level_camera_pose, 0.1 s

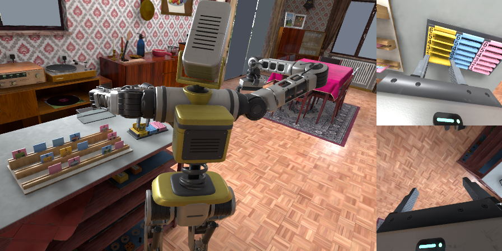R 352 414 1164, 0 100 0, -98 0 -19, 110. L -192 618 1196, -9 99 -9, 74 12 66, 47. Base. Camera 684, 5 44 89, 99 -10 0
R588603541500600500402500481110 L452654549491599491574512566047 B500500500

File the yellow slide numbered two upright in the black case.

L452656549492599493574511566043
